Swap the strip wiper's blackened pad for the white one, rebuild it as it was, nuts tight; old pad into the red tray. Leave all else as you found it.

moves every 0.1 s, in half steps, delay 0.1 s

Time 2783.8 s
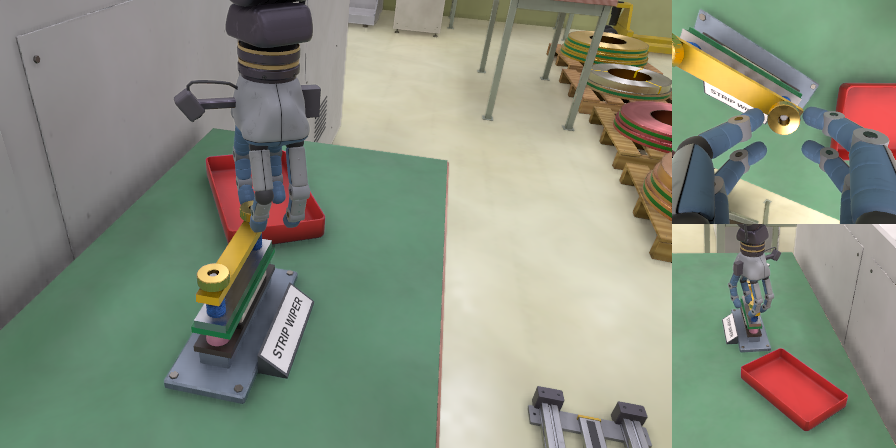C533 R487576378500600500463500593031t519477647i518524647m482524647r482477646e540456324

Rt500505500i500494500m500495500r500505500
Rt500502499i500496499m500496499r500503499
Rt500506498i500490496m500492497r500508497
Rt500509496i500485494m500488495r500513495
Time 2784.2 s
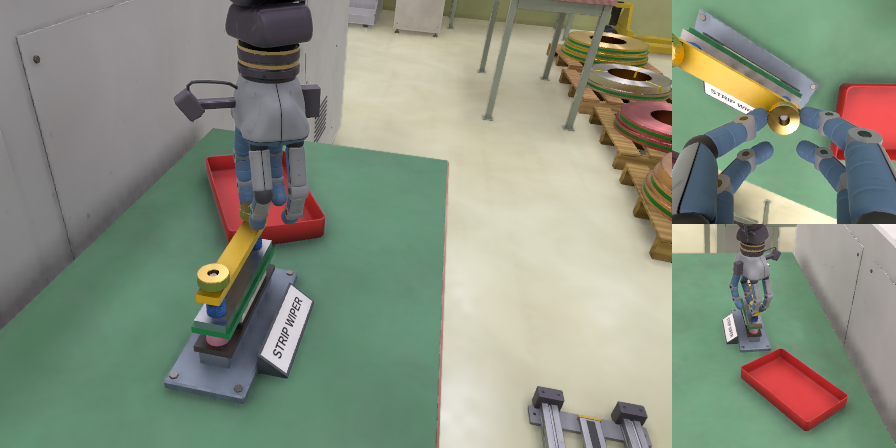C533 R487576378500600500463500593026t519479646i518521647m482518646r482483645e540456324

R500500500500494500500t500510497m500489496
R500500502500486500500t500511497i500484495m500491497r500509497
R498498504500468500500
R497498506500450500500i500483494
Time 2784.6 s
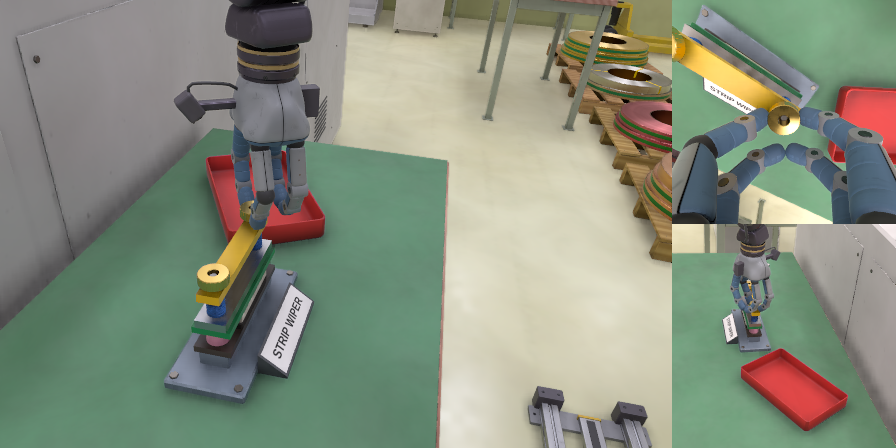C533 R487576378500600500453500588024t519480646i518521646m482508642r482494642e540456324

R493500509500426500500t500511496
R489500509502404500500
R485500508502390500500t499509497i500485495m500499500r500500501
R485498506502384500500i500486496m500500501
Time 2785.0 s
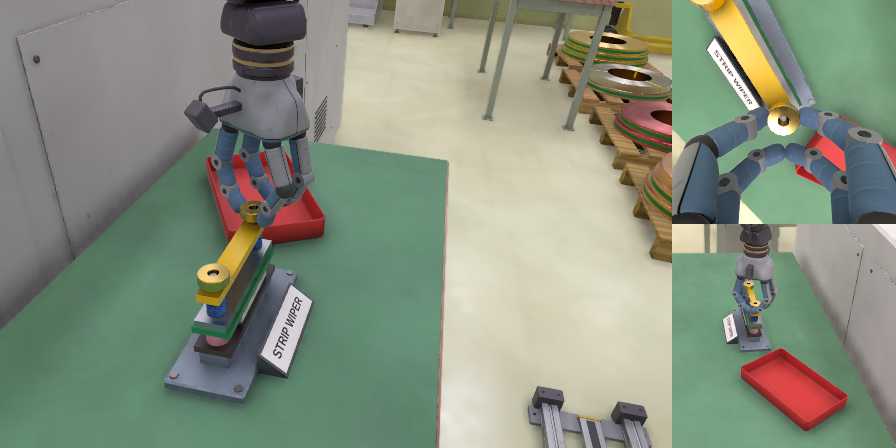C533 R485576379500600500411500545023t520481646i518520646m482508642r482494642e538457325

R485500506500384500500i500487496m500501501r500499501
R482500504500384502500t499508497i500488496r500499500
R482500500500384502500t499506498i501490497m500502501r500497501
R484498498502382502500t499506498i501492497m500504501r500496501
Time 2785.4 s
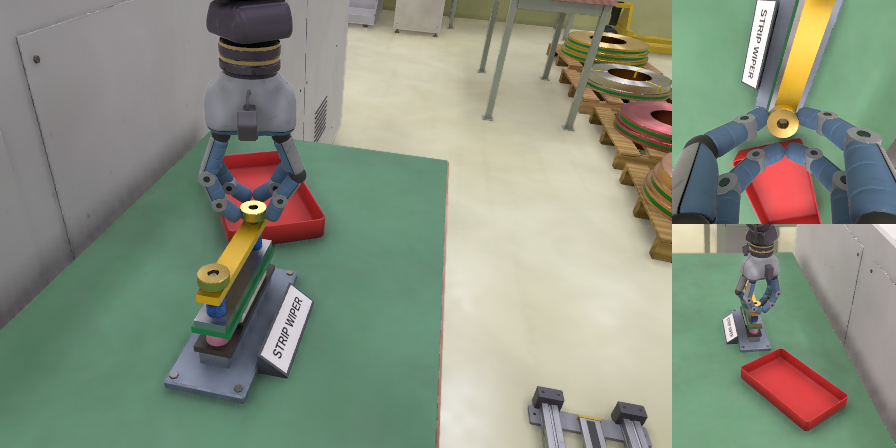C533 R482576380500600500406500467024t519479646i518520646m482509643r482492643e536458326

R485500492502382500500t499507498i501491497m500503501r500498501
R485498490502384500500i501490497m500501500
R490500485502384500500i501491497m500501500r500499500
R492498485500384502500i501492498
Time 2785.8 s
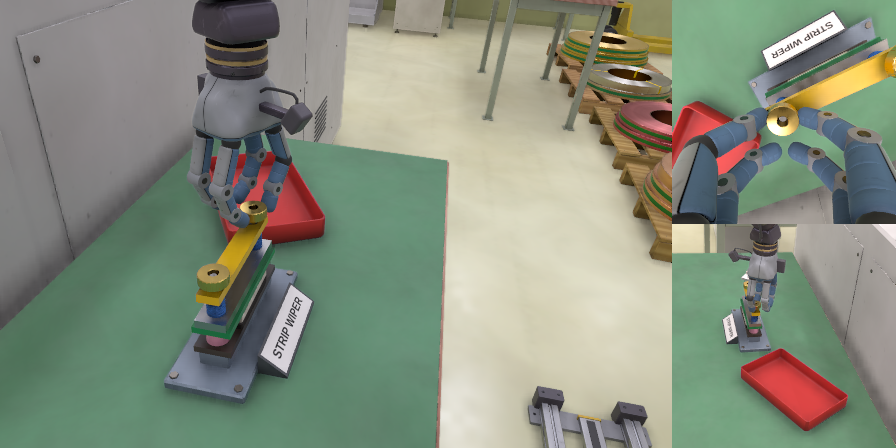C533 R480576378500600500450500413025t519479647i518520646m482511644r482490644e535458325

R498500482500384500500t499506498i501494498m500503501r500497501
R500500482500384500500i501494498r500498501
R500500484502396502500t499508497i501491497m500499500r500501500
R505500487500416502500t500506498i501493498m500501500r500499500
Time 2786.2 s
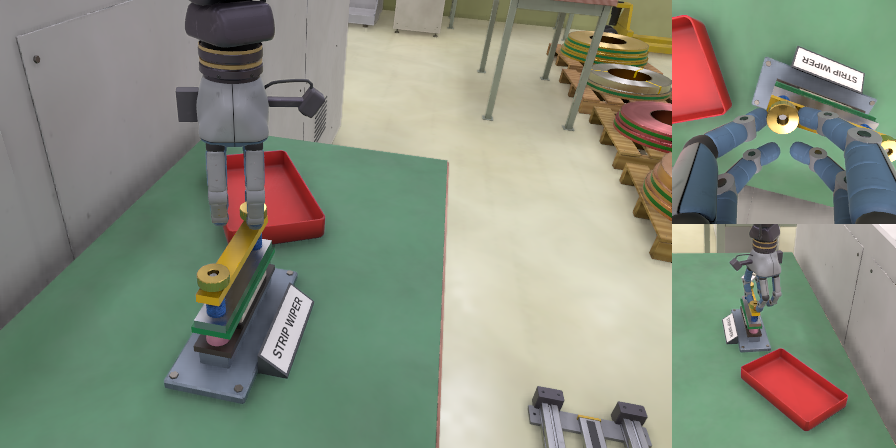C533 R479576374500600500536500407026t518479647i518521647m482513644r482488644e536457323

R505500491500444500500i501493498
Ri501493498m500501500r500499500
R500500498i501493498
R500500500500500500500
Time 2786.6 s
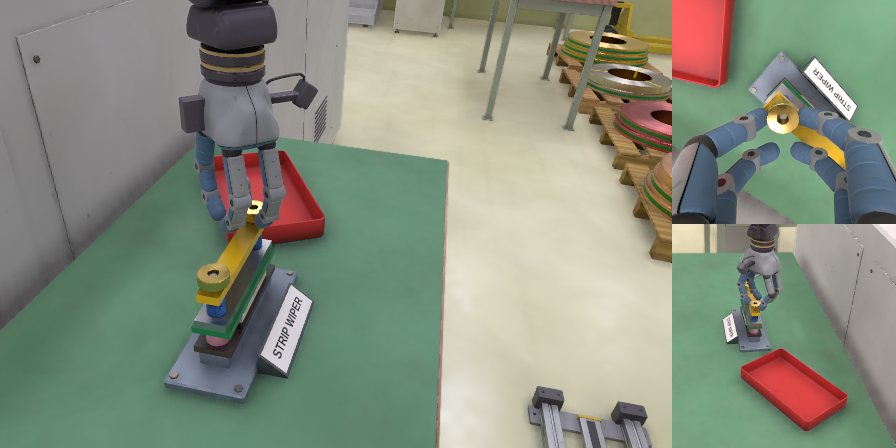C533 R480576373500600500558500418025t519479647i518520646m482514644r482488644e536457322

hold
Rt500507497i501492497m500498499r500502499
R500500500500502500500t500504499i500496499m500499500r500501500
R498500500500508500500t500500501i500500501m500501500r500499500
R498500502500520500500t500499500i500501500
R496500504500536500500t500499500i500501500m500502500r500498500
R497500508500560500500t500499499i500501499m500502500r500498500
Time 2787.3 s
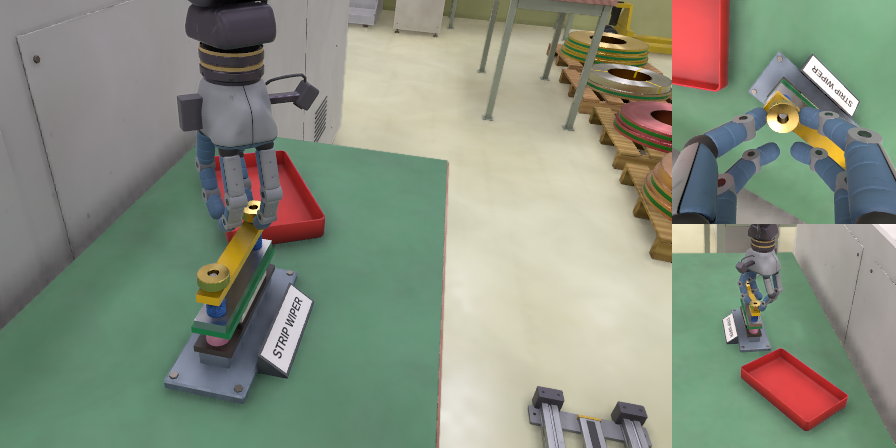C533 R479576374500600500546500411028t519477647i518522647m482514644r482487644e536457323

R497500512500588500500m500502500r500498500
R498500516498606500500t500495500i500505500m500506501r500494501
R500500518498614500500t500494500i500506500m500510502r500489502
R504500518498616500500m500510502r500488502
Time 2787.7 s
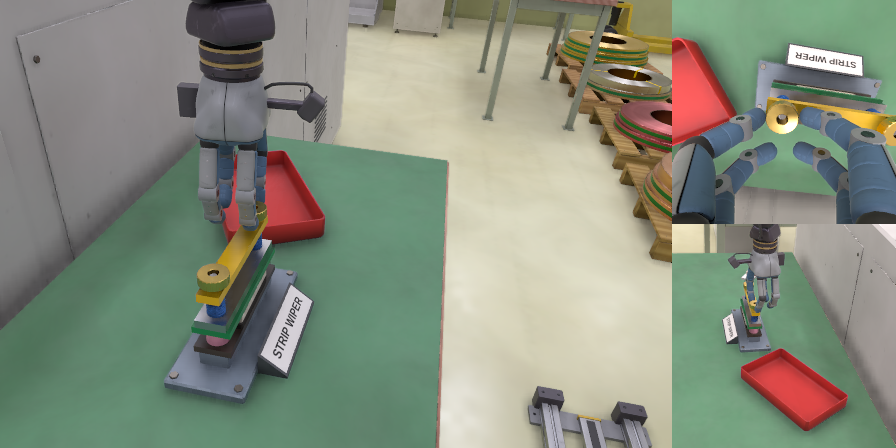C533 R479576377500600500480500402036t519473647i518525646m482519645r482482645e535458324

R510500515500616500500t500499500m500508501
R512500513500616500500r500495501
R513500511498616500500m500503500
R515502508498616500500r500498500
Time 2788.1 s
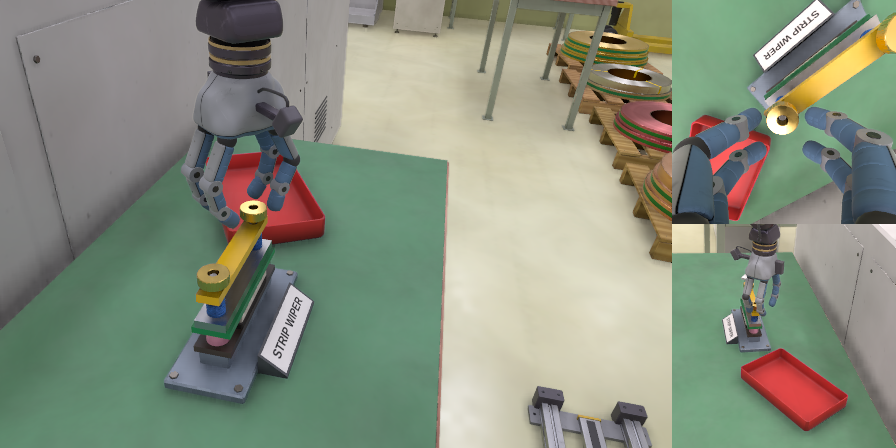C533 R481576379499600500415500448039t519472647i518528646m482527646r482473646e536458325

R517502506498616498500r500499500
R518500502498616498500
R518500498500616500500
R517500494500616500500
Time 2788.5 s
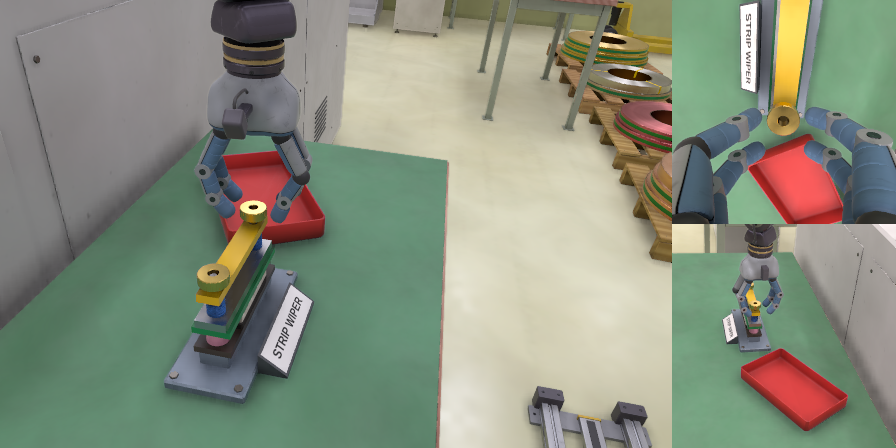C533 R484576380500600500401500516039t519472647i518528646m482528646r482472646e537458326

R515500492500616500500
R513500490498616500500
R509500487498616500500
R506500483498616500500
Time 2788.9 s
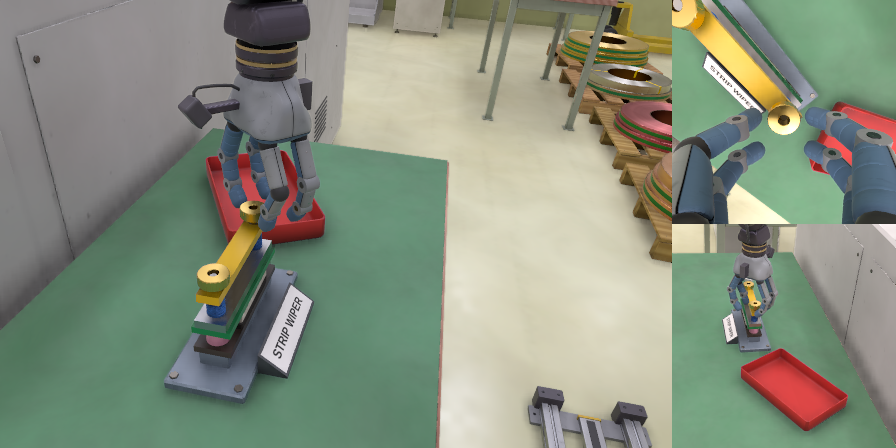C533 R487576378500600500453500588039t519472647i518528646m482528646r482472646e540456324

R504500481500616498500
R500500482500616498500
R498500482498616500500
R494500485498616500500
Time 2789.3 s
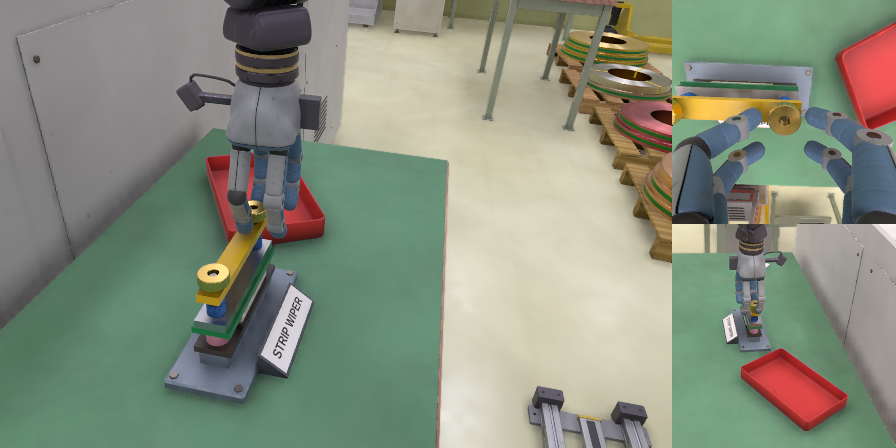C533 R487576375500600500521500598039t519472647i518528646m482528646r482472646e540455322

R490500485500616500500
R486502487500616500500
R485500490500616500500
R483500494498616500500
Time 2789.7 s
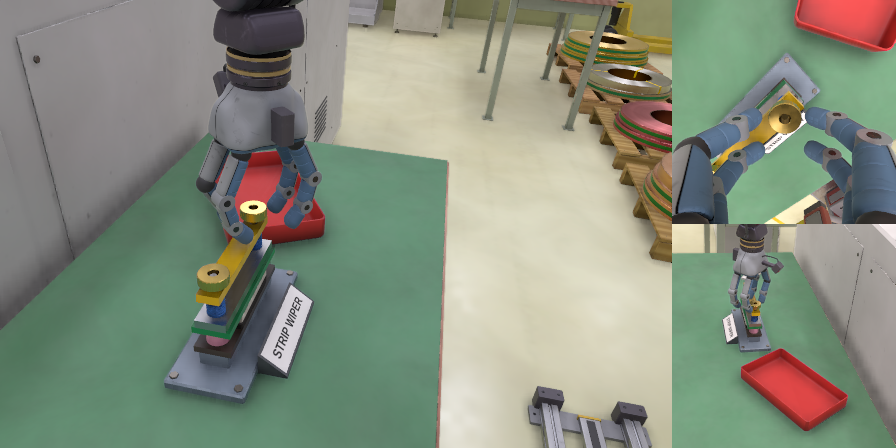C533 R485576372500600500590500543039t519472647i518528646m482528646r482472646e539455321

R483500496498616500500
R484500500498616500500
R482500504498616500500
R487500506500592500500
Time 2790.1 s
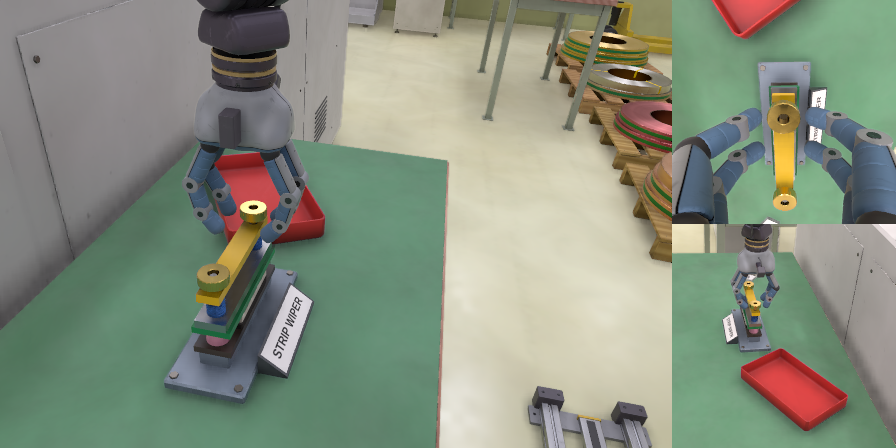C533 R482576372500600500593500464039t519472647i518528646m482528646r482472646e537456321

R492500503500548500500
hold
hold
hold
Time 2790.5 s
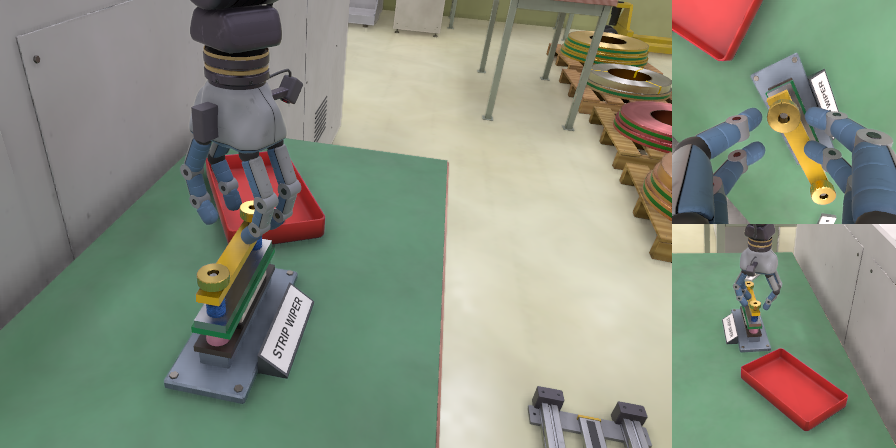C533 R481576372499600500583501445039t519472647i518528646m482528646r482472646e537456321

Rt500504500i500497500m500497500r500503500
Rt500505500i500493500m500494500r500505500
Rt500505500i500495500m500491500
Rt500505500i500495500m500496500r500505500
Rt500505500i500495500m500496500r500505500
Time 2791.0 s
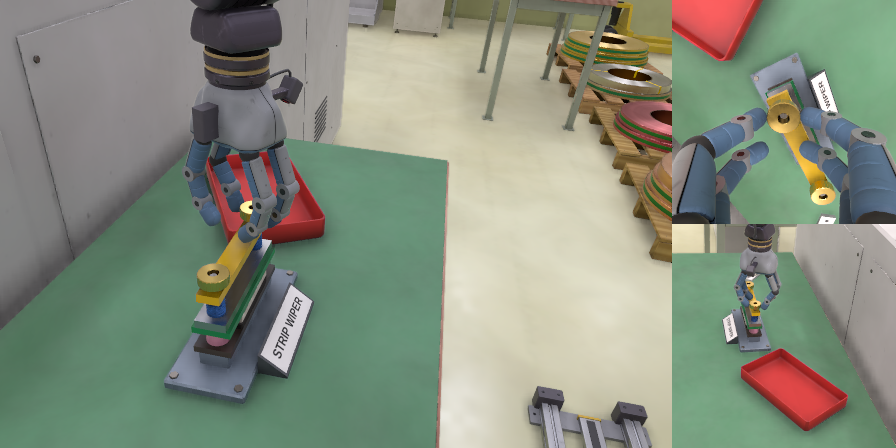C533 R481576372499600500583501445029t519478647i518523646m482521646r482477646e537456321

Rm500497500
Rt500503499i500496499m500496499r500503499
Rt500507497i500490496m500491497r500508497
Rt500511496i500484494m500486495r500514495
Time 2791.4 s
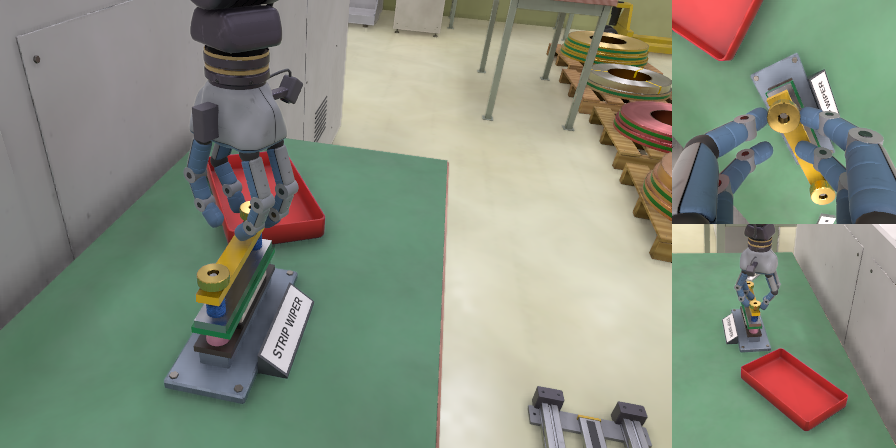C533 R481576372499600500584501445026t519479647i518521647m482517645r482482645e537456321

Rt500511496i500484494
R502500500500496500500t500513496i500483494m500491497r500510497
R502500500500486500500i500482494
R506500497500470500500i500483494r500502499
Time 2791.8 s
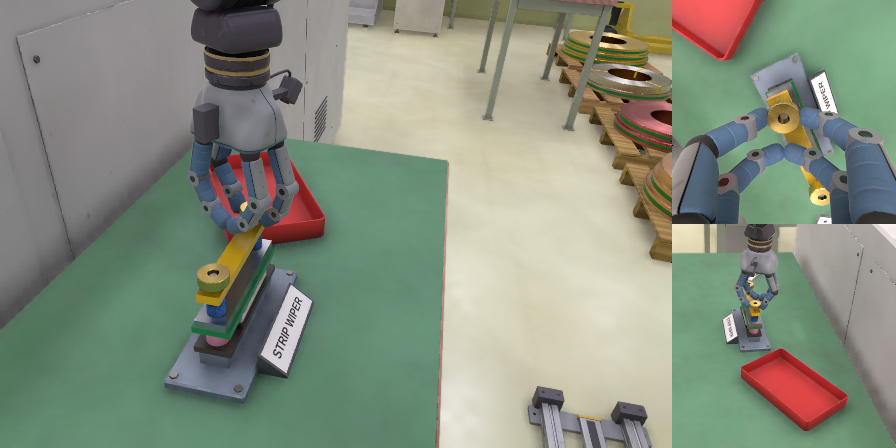C533 R481576372499600500586501448024t519480647i518520646m482506642r482493642e537456321

R508500497500450500500t499511496i500485495m500499500r500501500
R512500497502426500500t499510497i500487496m500501501r500499501
R514500498502402500500t499508497i500489497m500503501r500497501
R516498500502388500500i500491497m500504501r500496501
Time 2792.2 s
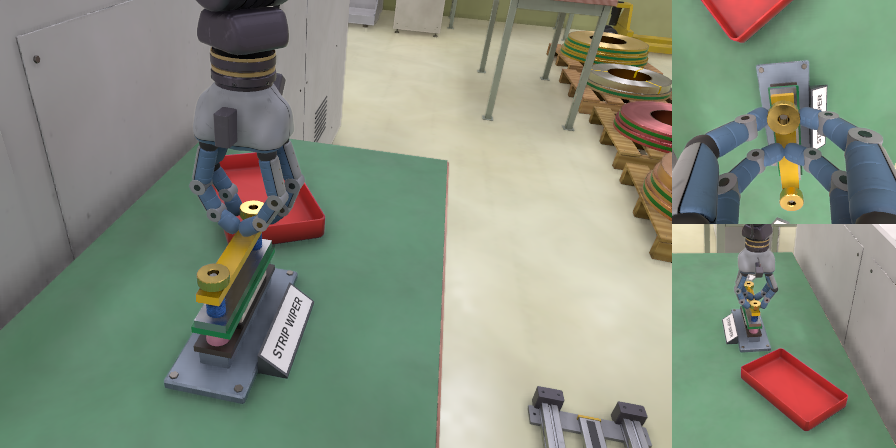C533 R483576371500600500600500494025t519480647i518521646m482507643r482492643e538455321

R517500504500382500500t499506498i500492498m500505502r500495502
R517500506500382500500
R515500510502382500500t500507498i500489497m500500501r500499500
R512498513502380500500t500508498i500487496m500497499r500502499
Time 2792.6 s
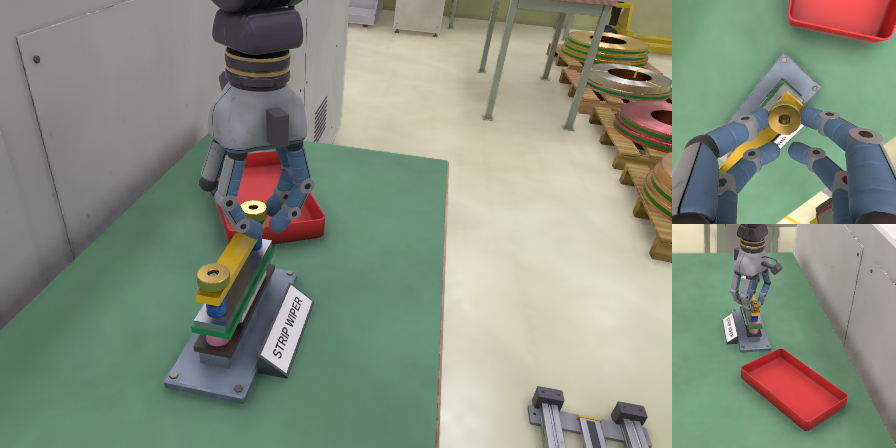C533 R486576372500600500572500569025t518480647i518521647m482512644r482488645e540455321

R508500517502380500500
R506500517500382500500i500488496m500498499
R502500518500382500500t499506498i500490497m500501500r500499500
R500500516500380500500t499505498i500492498m500504501r500497501
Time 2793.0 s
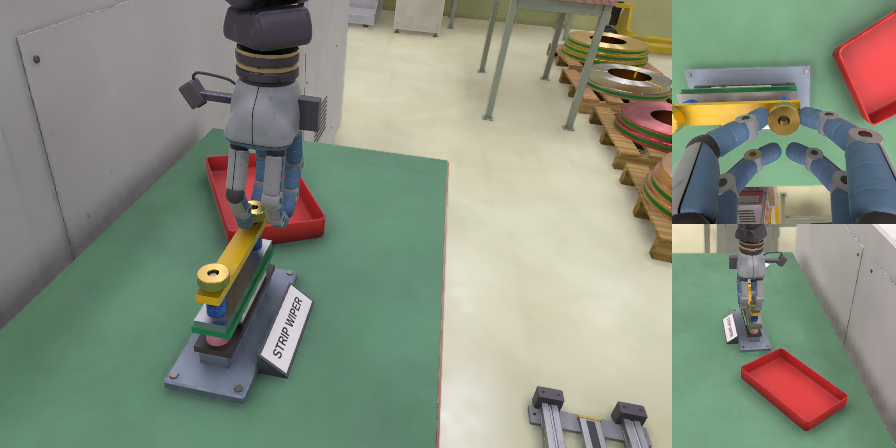C533 R487576376500600500498500600024t519480647i518521646m482509643r482489644e540455323

R498500516502380500500i500494499m500505502r500495502
R492500515502382500500t500504499i500494499m500505502
R489500513500382500500t500506498i500492497m500501500r500499500
R487500512500382500500t500507498i500490497m500497499r500503499
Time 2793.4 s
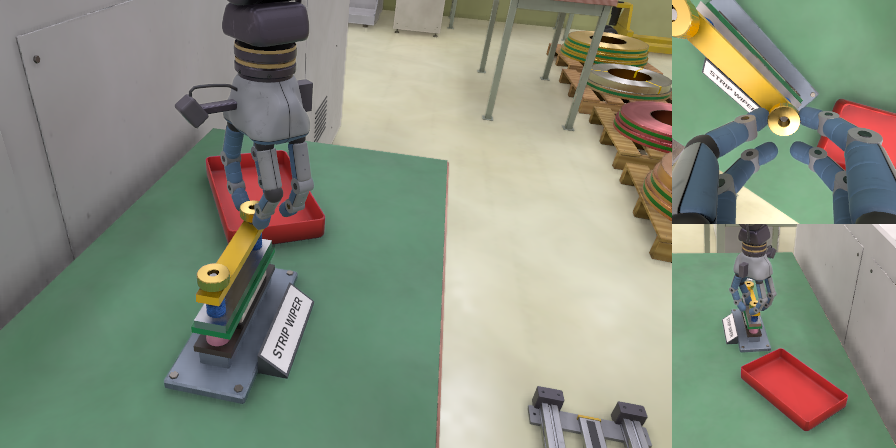C533 R486576379500600500425500566025t519480647i518521647m482514645r482485645e539457325

R485500508500380500500
R483498506502380502500t499508497i500490497m500497499r500503499
R482500502502382502500t499507498i500491498m500499500r500500499
R482500500502382502500t499506498i500492498m500501500r500499500
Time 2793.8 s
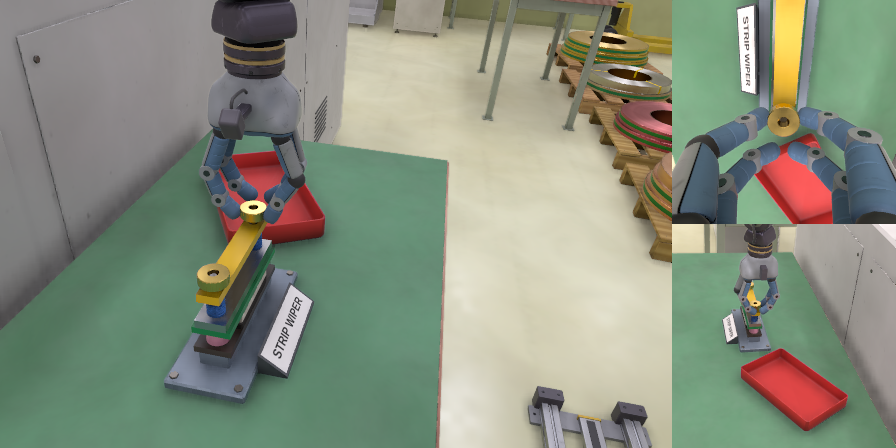C533 R483576380500600500401500490024t519480647i518520647m482511644r482488644e537458326

R481500496502382500500
R485500490502380500500t499506498i500493498m500502501r500498501
R484500488502380500500r500499501
R490500483500382500500t500508498i500491497m500499500r500501500
